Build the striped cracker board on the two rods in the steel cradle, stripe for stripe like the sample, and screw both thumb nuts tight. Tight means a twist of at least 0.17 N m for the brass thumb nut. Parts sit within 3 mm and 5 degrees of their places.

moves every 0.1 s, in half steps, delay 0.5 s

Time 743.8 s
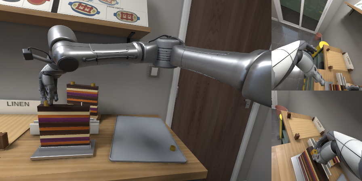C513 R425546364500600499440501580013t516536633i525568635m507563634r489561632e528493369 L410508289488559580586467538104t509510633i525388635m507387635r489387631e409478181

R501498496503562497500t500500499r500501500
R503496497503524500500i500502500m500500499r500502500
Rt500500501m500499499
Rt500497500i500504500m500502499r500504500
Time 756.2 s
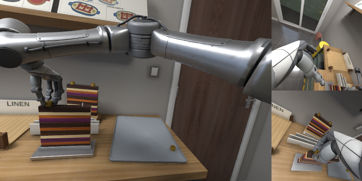C513 R423547364500600500519500598013t516536634i525561634m507570636r489561631e508486351 L410508289488559580586466538104t509510633i525388635m507387635r489387631e409478181

Rt499494500i500509500m500503499r500510500
Rt499497500i500508499m500501499
Ri500503500
R503498500500470500500i500499500m500499500
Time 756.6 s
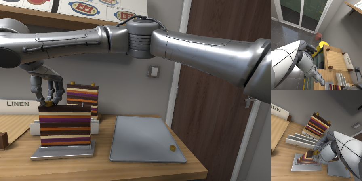C513 R424547364500600500519500598019t516533634i525565635m506571636r489563631e508486351 L410508289488559580586467538104t509510633i525388635m507387635r489387631e409478181

R503498500500428500500e554488548
R507498501499402501500
R510498501499396501500
R507498501499422501500
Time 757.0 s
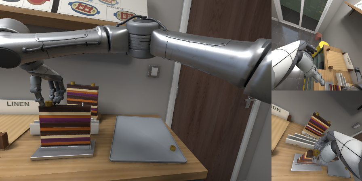C513 R424547364500600500519500598029t515528634i525574635m507573635r489573631e508486351 L410508289488559580586467538104t509510633i525388635m507387635r489387631e409478181

R503496500499462501500
hold
Ri500501500m500499500
Rt501504500i500497500m500496500r500496500
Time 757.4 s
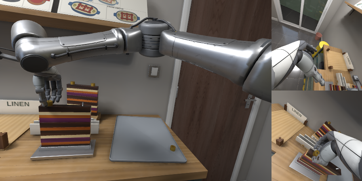C513 R424547364501600501469500595028t515529634i525572635m507573635r489573631e517484359 L410508289488559580586466537104t509510633i525388635m507387635r489387631e409478181

Rt501507500i500494500m500492500r500493500
Rt502510500i500490500r500490500
Rt500499500i500494500m500495500r500495500
Ri500496500m500500499r500496500
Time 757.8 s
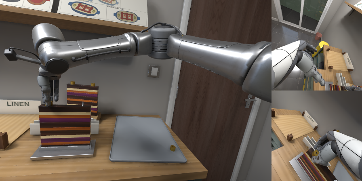C513 R424547364500600500445500584028t515529634i525573635m507573635r489573631e526485366 L410508289488559580586466538104t509510633i525388635m507387635r489387631e409478180

Rt501510497i499497499m500496498r500496500
Rt503525492i499492497m500494497
R504498498500502500500t504536486i498486494m499490496r500498500
R503500500500530500500t504534486i498484493m499489496e469496478
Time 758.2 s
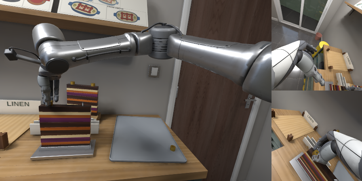C513 R424547364500600500446500584017t516533635i525565635m507567636r489564631e526485366 L410508289488559580586467537104t509510633i525388635m507387635r489387631e409478181

R503500500500572500500t503531487m499487495
R501498499500600500500t503529488m500484494
R501498499501606499500t503528488m500483493r500499500e411516423
R506500500501576499500t502528488i497488495
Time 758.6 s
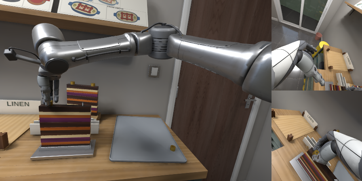C513 R424547364500600500446500584014t516536634i525564635m507568636r489560631e526485366 L410508289488559580586467538104t509510633i525388635m507387635r489387631e409478181

R508498500501536499500t502527488i497490496
Rt502526489i498492497
Rt502525489
R507500501t502525490i499492497
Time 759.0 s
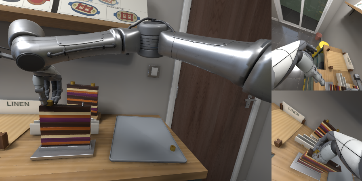C513 R424547364499600499494501600011t517538634i525560634m506569636r489561631e516484358 L410508289488559580586467538104t509510633i525388635m507387635r489387631e409478181

R504498498500500500500t502524490m498483493
Rt502525490
Rt502524490i498493497
Rt502524490
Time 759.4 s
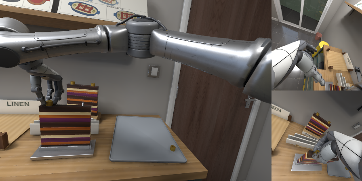C513 R424547364500600500519500598011t517538634i525560634m508570636r489560631e508485351 L410508289488559580586467538104t509510633i525388635m507387635r489387631e409478181

R506498500500500500500t501524490
Rt501524490
Rt501524490
Rt501524490
Rt501523491i499494498m499486494
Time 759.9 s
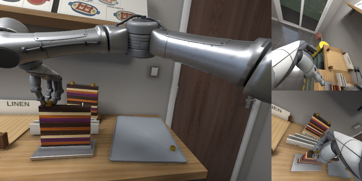C513 R423547364500600501518499598011t517538634i524559633m507570637r489560631e508485351 L410508289488559580586467538104t509510633i525388635m507387635r489387631e409478181

Rt500510497i500497499m500492497
Rt500499500i500501500m500500501
Rm500501500r500501500
hold
Rt500500499i500501500m500501500r500502500
Rt500499500i500502500m500502500r500503500
Rt499494500i500507500m500506499r500507500
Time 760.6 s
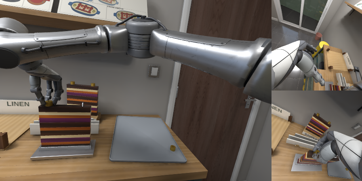C513 R423547363500600501518499598012t516537634i525560634m507570637r489560631e508486351 L410508289488559580586467538104t509510633i525388635m507387635r489387631e409478181

Rt499493500i500511501m500504498r500510500
Ri500513502m500501499r500510500
Rt500498501m500498500
R504498501497472500500t500499501i500502501m500497500
R504500504497430500500i500498500
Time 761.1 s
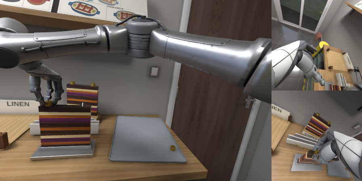C513 R423547363500600501518499598016t516535633i525562634m507573637r489562631e508486351 L410508289488559580586467538104t509510633i525388635m507387635r489387631e409478181

R507500504499402501500e576492568
R509500502499394501500e580498566
R507498498499422501500
R504496498500464503500
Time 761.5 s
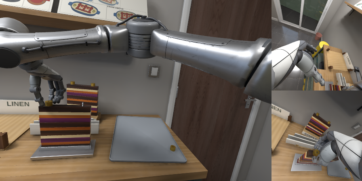C513 R424547364500600500512500599030t515529634i525575636m507574636r489573631e510485352 L410508289488559580586467537104t509510633i525388635m507387635r489387631e409478181

hold
Rt500501500m500499500
Rt501505500i500496500m500495500r500496500
Rt501508500i500492500m500492500r500493500
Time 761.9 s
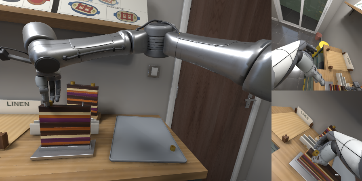C513 R424547364501600500453500588028t515528634i525573635m507573636r489573631e522484363 L411508289488559580587467537104t509510633i525388635m507387635r489387631e409478181

Rt501505500i500490500m500494500r500490500
Rt500500499i500495500m500494500r500495500
Rt500503499i500497500m500498499r500495500
Rt502517495i499494497m500495497r500496500
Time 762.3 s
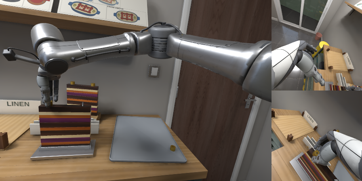C513 R424547364500600500446500584026t515530634i525572635m507572636r489573631e525484365 L410508289488559580586466538104t509510633i525388635m507387635r489387631e409478180

Rt503529490i498487495m499492496
Rt504535485i497484492m499489495
R503498500500530500500t503528489i498487495m499489496
R501498501500572500500t502522492i498489496m500490496
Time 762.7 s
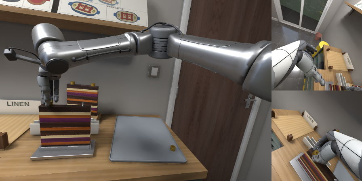C513 R424547364500600500446500584017t515532634i525564636m507567636r489564631e526484365 L410508289488559580586467538104t509510633i525388635m507387635r489387631e409478181

R501498499500598500500t502524491i498488495m500489495e417504434
R501498499501606499500t502524491i498489496m500488495
R504498498501578499500t501511497i499496499m499494498
R507500498501536499500t500498500i501504501m499499500
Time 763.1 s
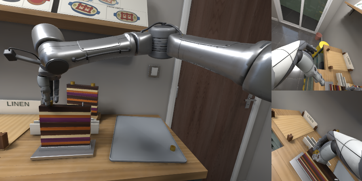C513 R424547364500600500452500588013t516536634i525563635m506568636r489561631e524484364 L410508289488559580586467538104t509510633i525388635m507387635r489387631e409478181

Rt500497500i501506501m499500500r500501500
Rr500502500
Rt500498500i500504501m500501500
Rt500498500i500503501m500502500r500503500
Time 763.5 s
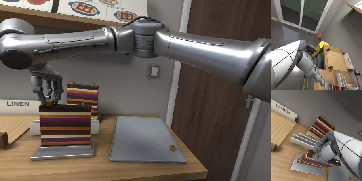C513 R423547364500600500515500599010t517538634i524557633m507570636r489561631e509486352 L410508289488559580586466538104t509510633i525388635m507387635r489387631e409478181

Rt499494500i500507501m500505500r500507500
Ri500509500m500503499r500510500
Rt499496500i499509500m500501499
Rt500499500i500503500r500505500
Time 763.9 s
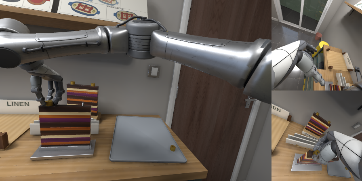C513 R424547364500600500519500598017t516534634i525564634m506570636r489562631e508486351 L410508289488559580587467537104t509510633i525388635m507387635r489387631e409478181

R504498501500470500500m500499500
R504498501500430500500i500498500e552486547
R507498501499402501500
R507496501499394501500
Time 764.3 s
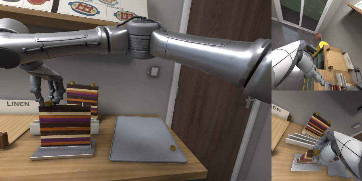C513 R424547364500600500519499598028t515529634i525572635m506574636r489570631e508486351 L410508289488559580586467538104t509510633i525388635m507387635r489387631e409478181

R506496500499422501500
R504496498499464501500
R501498496499490501500
R500498497t500499500i500501500m500499500
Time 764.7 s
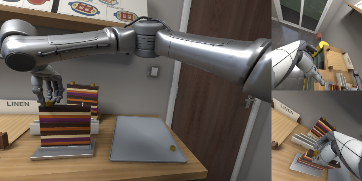C513 R424547364501600501478499598029t515528634i525573635m506573635r489573631e517484359 L410508289488559580586466537104t509510633i525388635m507387635r489387631e409478181

Rt500503500i500497500m500496500r500496500
Rt501506501i500494501m500492500r500493500
Rt502510501i500490501m500490500r500490500
Rt501509500i500495500m500495500r500495500
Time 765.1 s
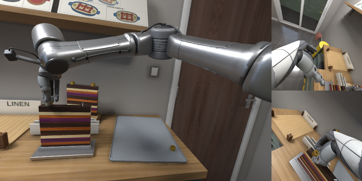C513 R424547364500600501446500584028t515528634i525573635m506573635r489573631e525485366 L410508289488559580586467538104t509510633i525388635m507387635r489387631e409478180

Rt500503499m500499499r500495500
Rt501515494i499491496m500496497r500497500
Rt503526490i498484494m500492496
R503498500500502500500t503531487i497481492m500491496
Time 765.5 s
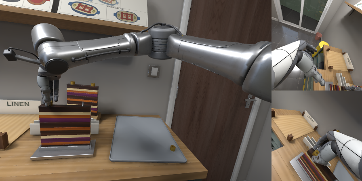C513 R424547364500600500446500584019t515532635i525568636m506567636r489567631e526485366 L410508289488559580586467538104t509510633i525388635m507387635r489387631e409478181

R503498500500530500500t503532487i497479492m500490496e475496480
R503498500500570500500t503532487i497478492m500489496r500499500
R500498497499598499500t503531487m499488495
R500498497499606499500t503531487i499485494m499486494e409514422
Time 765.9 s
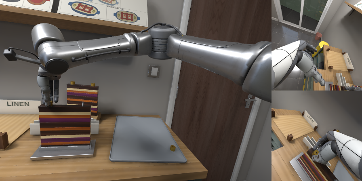C513 R424547364500600500446500584017t516534634i525568636m506566635r489562631e525485366 L410508289488559580586467538104t509510633i525388635m507387635r489387631e409478181

R503498497501578499500t503531487i499487495
R507498498501536499500t503530488i499490496
R510498501501510499500t502525489i499496498m499483493
Rt502526489m499481492r500498500
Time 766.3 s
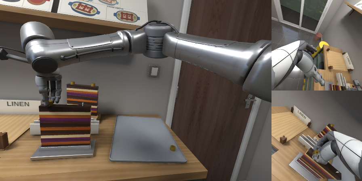C513 R424547364500600500475500597014t516535634i524563635m507568636r489561631e520484362 L410508289488559580586467538104t509510633i525388635m507387635r489387631e409478181

Rt502525490i499496499m499482493
R504498498500500500500t501525490
Rt501525490
Rt501525490i500495498m498481492r500499500
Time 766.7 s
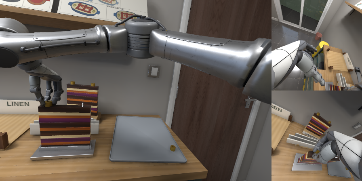C513 R423547364500600500519500598009t517538633i524557633m507569636r489561631e508486351 L410508289488559580586466538104t509510633i525388635m507387635r489387631e409478181

Rt501525490m498480492
R506498500500500500500t501525490
Rt501526490i499496499
Rt501526489
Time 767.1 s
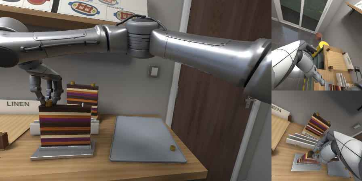C513 R423547363500600500519500598009t517539633i524558634m508569636r489559631e508486351 L410508289488559580586467538104t509510633i525388635m507387635r489387631e409478181

Rt501526489i499497499m498480491
Rt501526489
Rt500513495i500498499m500489496
Rt500499500i501500500m501500500
Ri500501500r500501500
Rm500501500
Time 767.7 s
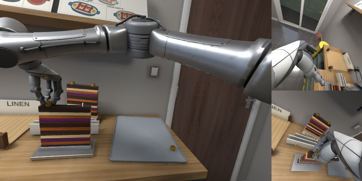C513 R423547363500600501518499598008t517538634i524557634m507569637r489558631e508486350 L410508289488559580586467538104t509510633i525388635m507387635r489387631e409478181

Rt500501500i499502500m501501500r500502500
Rt500500499i500502500m501501500r500502500
Rt499496499i500506500m500505499r500506500
Rt499491500i501514501m499507499r500512500
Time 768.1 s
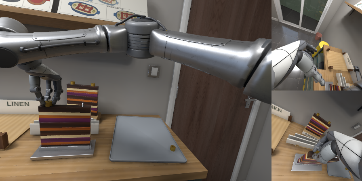C513 R423547363500600501518499598011t516536634i525557634m507570637r489558631e508486350 L410508289488559580586467538104t509510633i525388635m507387635r489387631e409478181

Rt498490500i500517501r500512500
Rt499494501i500515501m500501499r500510500
R503498500t500499501i500506501m500497500
Ri500498501m500497500
Rt500501500
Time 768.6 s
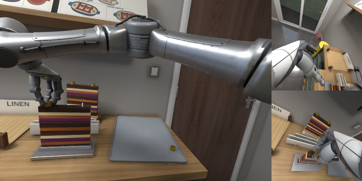C513 R423547363500600501519499598015t516535633i524561634m508572637r489561631e508486350 L410508289488559580586467538104t509510633i525388635m507387635r489387631e409478181

hold
hold
R510470504i500499500
R517446508
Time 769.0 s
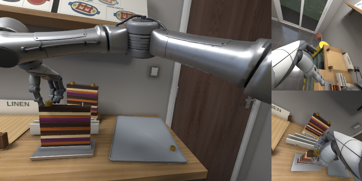C513 R424547364500600500519499598034t515526634i525579635m507575636r489574631e508486350 L410508289488559580586467537104t509510633i525388635m507387635r489387631e409478181

R535450512503486505500
R549474517506472511500
R562490523508466512500
R567496525508464512500e593486564
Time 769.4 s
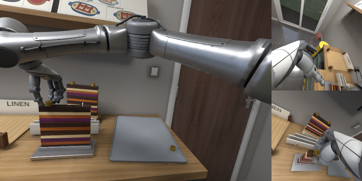C513 R424546363501600500519499598031t515527634i524575636m507575636r489575631e508485351 L410508289488559580586467538104t509510633i525388635m507387635r489387631e409478181

R566500522509464511500
R565500520513464509500
R565502520515464508500
R565502520515464508500
